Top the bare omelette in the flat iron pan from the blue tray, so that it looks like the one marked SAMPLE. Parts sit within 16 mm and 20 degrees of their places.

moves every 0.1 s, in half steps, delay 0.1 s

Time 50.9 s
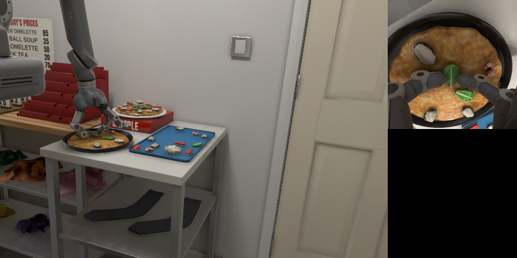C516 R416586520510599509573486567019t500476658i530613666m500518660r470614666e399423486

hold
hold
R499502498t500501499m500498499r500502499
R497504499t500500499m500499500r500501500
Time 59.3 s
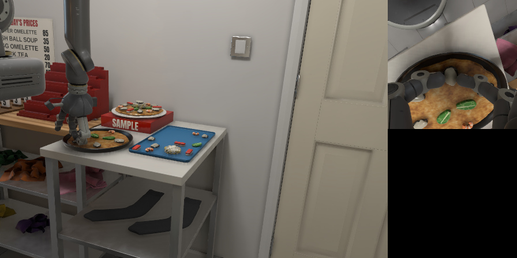C516 R406586500491599510436486576017t500476658i530613666m500517660r470614666e412419480

R500502500m500497498
R499504498t500501500m500499499
Rt500499500m500501500
R500496500t500498500m500502500
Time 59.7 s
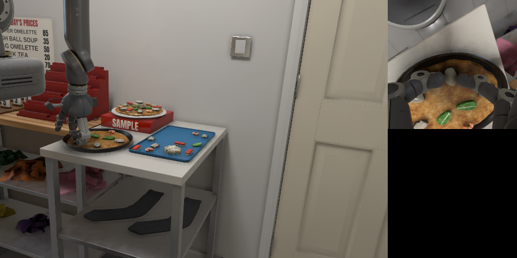C516 R406586500491599510436486576018t500476658i530613666m500517660r470614666e411420480

R500488500t500496500m500504500
R503484501500498500500t500492500i500504497m500510500r500504497
R512480504500494500500i500507495m500511500r500507495
R524478511500490500500i500509493r500509493
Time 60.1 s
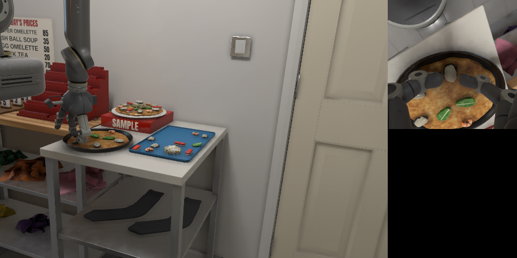C516 R406584500491599510435486575028t500472658i530615665m500523660r470615665e413418478

R537484516500488500500i500507494r500507494
R544490519500486500500t500499500i500505496e593512455
R548492521501484502500i500503497r500503498e582516458
R561494527499482503500e581522456
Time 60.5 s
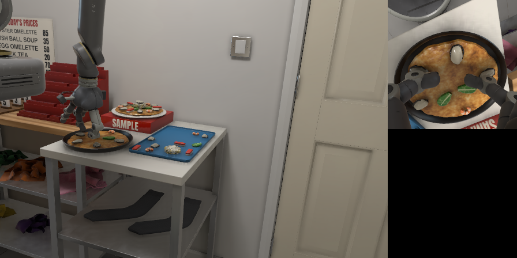C516 R415580504491599510428487568038t500468658i530624658m500529660r470623658e431418468

R578496535500480500500e586532453
R586498539500480500500e586540453
R589498540500480500500i500503497r500501499e577544456
R589500540500478500500i500503497r500502498e565546464
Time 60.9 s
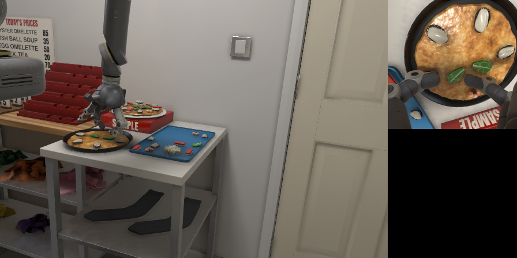C516 R432579511489599507419487557038t500468658i530619662m500529660r470623659e449424458

R591504540500476500500i500503497e554548474
R591508540500478500500i500503497
R589510540502478499500i500503497
R579512536502478499500r500503497
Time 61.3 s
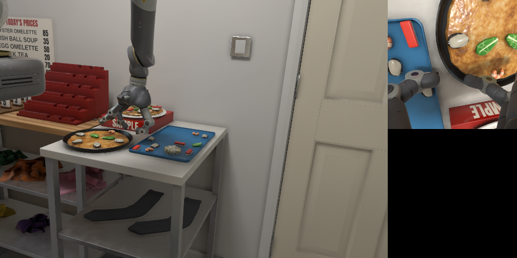C516 R449580519487599505411486544038t500468658i530617664m500529660r470623659e462436452

R569516531502478499500i500505496
R552516523502482499500
R533512517500486500500
R516506509i500505496
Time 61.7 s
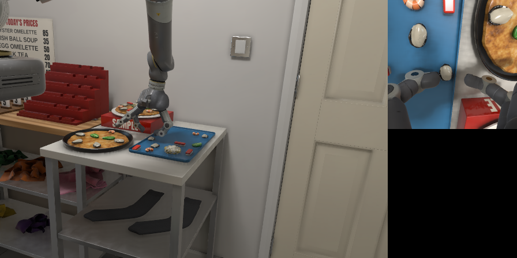C516 R465583526486599504405486529038t500468658i530618663m500529660r470622659e468446452

R504502502i500505496
hold
hold
R500514500502496499500t500504500m500496500r500502498
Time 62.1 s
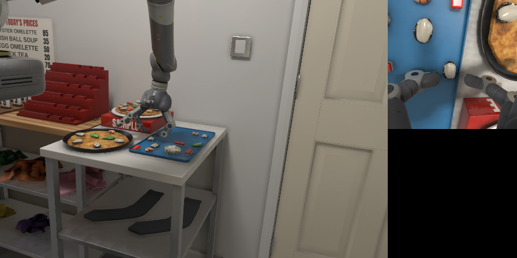C516 R467584527486599503404486526038t500468658i530624658m500529660r470622659e469448453

R500526500502494499500t500505500m500495500
R500524500t500505500m500495500
R500514500t500504500m500495500
Rt500503500m500495500
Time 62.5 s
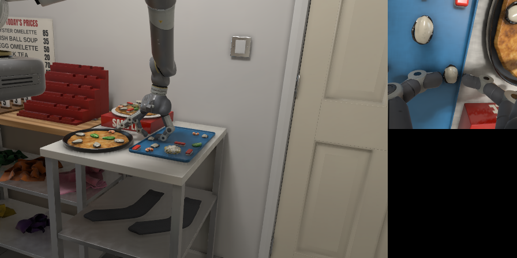C516 R467588527486599504404486523029t500472658i530625657m500525660r470621660e470451454

R500500500m500495500
Rt500503500m500495500
Rt500504500m500495500
Rt500504500m500495500
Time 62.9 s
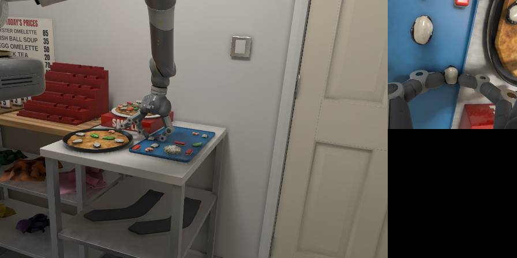C516 R467589527486599504404486523021t500475658i530625657m500519660r470621660e470451454

Rt500504500m500495500
Rt500500499m500498499
Rt500500499i500496503m500497498r500501499
Ri500494505r500499501
Rt500503499i500493506m500496498r500498501
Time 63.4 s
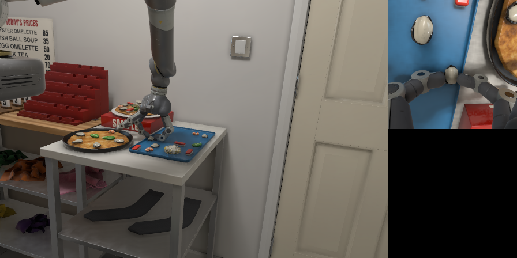C516 R467589527486599504404486523018t500476658i530624658m500517661r470621660e470451454

Rt500503499i500493505r500499501
R500496500
R500490500i500496503r500496503
R500484500i500498502r500498501
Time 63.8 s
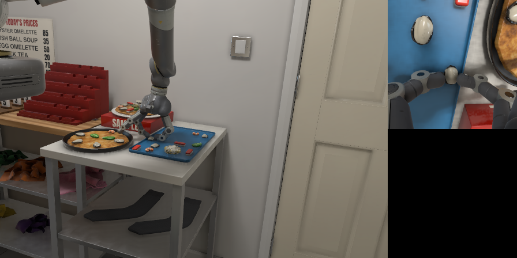C516 R467589527487599504404486523018t500476658i530616664m500517661r470619662e470451454

R497480499
R488478501500508500500r500498501
R474478500499516503500r500496503
R455480501499524503500
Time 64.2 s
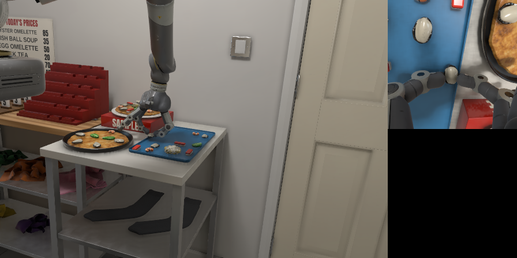C516 R466585527487599504404486524017t500476658i530614666m500517660r470617663e469447453

R439484502501530502500
R425490502502532503500
R416498500501532504500e473472518
R422506501501532504500e472478526
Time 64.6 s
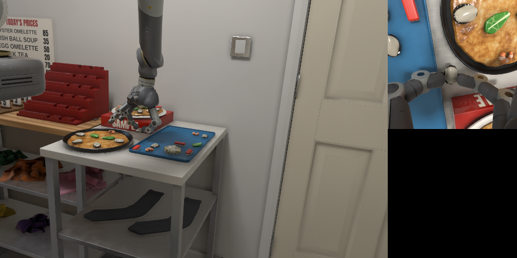C516 R455581527486599507411484543017t500476658i530613666m500517660r470613666e464440455

R432512502502532503500e469480530
R450516500502528503500e473488528
R468518499501520502500e481496522
R486516500500510500500
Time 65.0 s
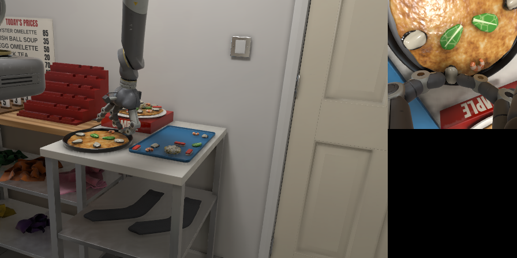C516 R439583528486598512424482563017t500476658i530613666m500517660r470613666e457436461

R496512501
hold
hold
hold
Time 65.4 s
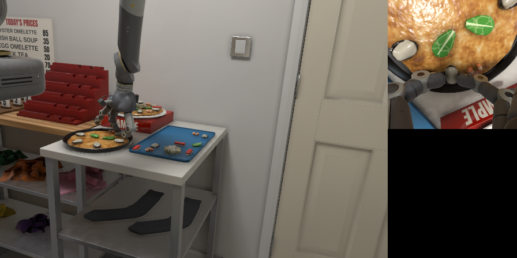C516 R436586528487598513429481568017t500476658i530613666m500517660r470613666e455437464

R500502500t500501499m500498499
Rt500500499m500499500
Rt500498500m500502500
R499498498t500497500m500503500
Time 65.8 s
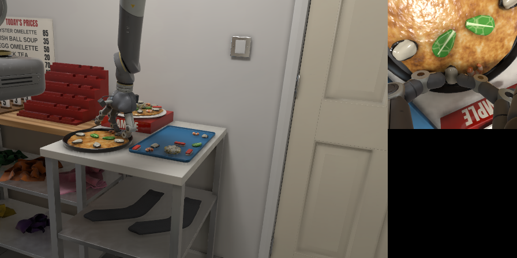C516 R436586528487598513429481568017t500476658i530613666m500517661r470613666e456437464

R499490498t500495500m500505500
R500482500t500490501i500505496m500512500r500506496
R500476500t500493500i500508493r500509493
R502472499500502500500i500509493r500509493
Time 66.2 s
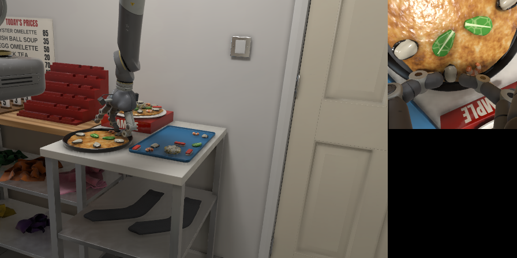C516 R436585528487598513429481568024t500473658i530613666m500520661r470613666e455435463

R514470493500508500500i500507494r500505495
R531472485500514500500i500504496r500505496
R554474476497522499500i500502498r500505496
R576478469497530499500
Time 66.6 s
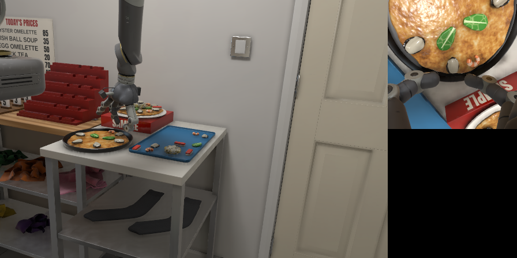C516 R438578527487598514432481571039t500467658i530623659m500530661r470620661e455430458

R590482469500532500500t500501500r500503497
R597488472500532500500
R597492484497530499500
R593496496497530499500
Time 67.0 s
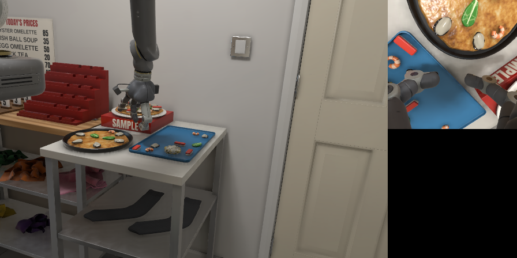C516 R458574519491598516452482586039t500468658i530625657m500530661r470624657e458428448

R590502505499532498500
R586506515499532498500
R582508530499530498500
R578512537499530498500
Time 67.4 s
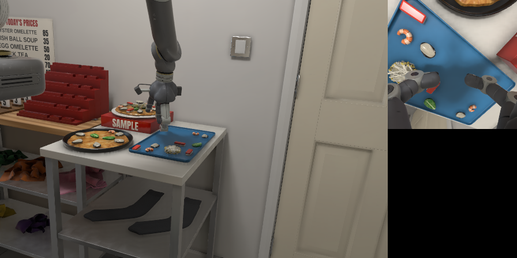C516 R479574520495599516474484595039t500468658i530625657m500530661r470624657e462432447

R574516550499532498500e515548533
R570520559499532498500
R566524571499530498500
R561526582499530498500
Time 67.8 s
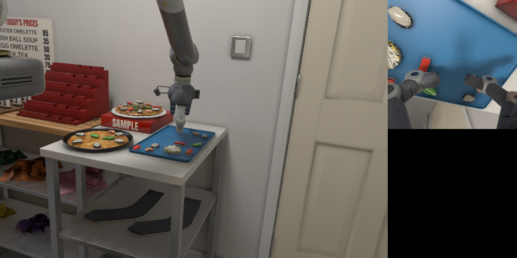C516 R496577531499599515498485599039t500468658i530625657m500530661r470624657e466443454

R552526583501532497500
R542524578501530497500
R530516559501524497500
R518510541501518497500
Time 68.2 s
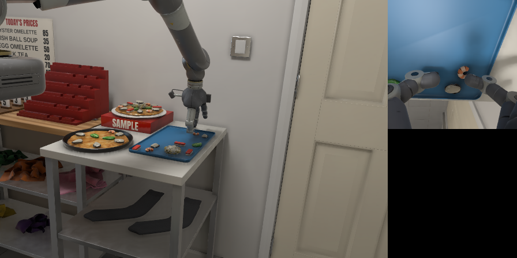C516 R508583548502599513521486597039t500468658i530625657m500530661r470624657e464460468

R507504522502510499500
R502502506
hold
hold
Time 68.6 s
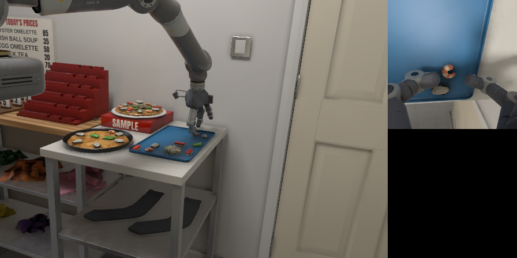C516 R510584554504599513530486594039t500468658i530625657m500530661r470624657e462465473

R500514500499496498500t500504500m500495499
R500528500499492498500t500505500m500494499
R500526500
R501510502t500504500m500495500
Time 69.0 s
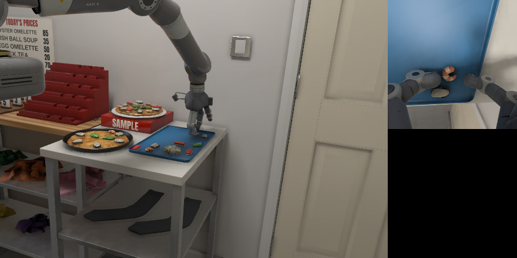C516 R510588554504599513527487595034t500470658i530625657m500527660r470624657e463468473

R500504500m500495500
R499502498t500503500m500495500
Rt500503500m500495500
Rt500504500m500495500
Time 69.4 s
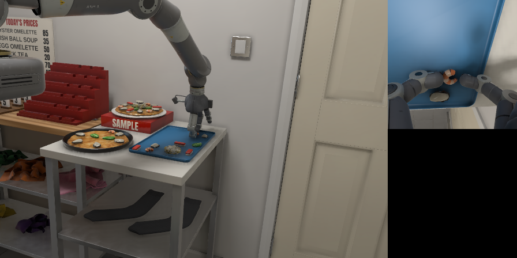C516 R510589554504599513526486596024t500474658i530625657m500521660r470624657e463469473

Rt500504500m500495500
Rt500500499i500499501m500498499r500499501
Ri500495505m500498498r500495504
Ri500493506r500493506
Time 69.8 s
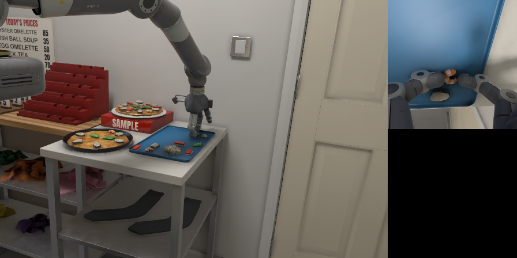C516 R510589554504599513526486596020t500476659i530624657m500519661r470624657e463469473

Rt500502499i500493506m500496498r500492506
Ri500496503m500497499r500494505
Ri500497503r500495503
R500496500
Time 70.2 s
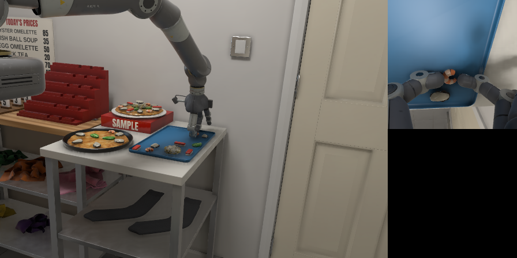C516 R510589554504599513526486596020t500475658i530618663m500519660r470616664e463469473

R496490498i500497502r500498501
R487482492i500499500
R477476484
R458472470i500499501r500500501
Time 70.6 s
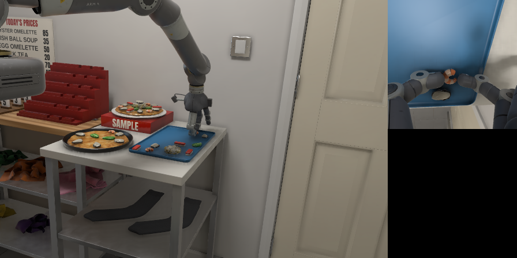C516 R509587553504599513526486596020t500475658i530614665m500519660r470613665e463466473

R442470457
R429470447
R421470442498498501500e481416467
R415472441498494501500i500501499m500496499r500500499e478422467
